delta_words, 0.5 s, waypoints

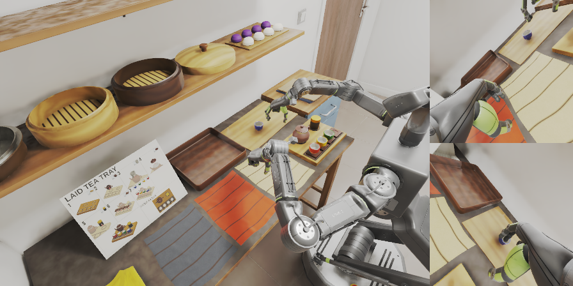R 240 793 1051, 0 100 -1, -91 0 42, 68, tips 15 5 124, 23 88 125, 6 88 125, -10 41 66, -22 39 60. L 116 817 742, 1 100 -1, 53 -1 -85, 47, tips 15 -16 124, 24 -78 125, 6 -78 125, -10 -40 66, -21 -39 59. Base. Camera 939, -7 66 75, 99 11 0

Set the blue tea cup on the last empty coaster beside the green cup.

R left 79 down 65 away 95 cw 2 tipleft 1 open 1t500500500i500500500m500500500r500500500l500500500 L right 0 open 1t500501500i500500500m500500500r500500501l500500500 B500500500
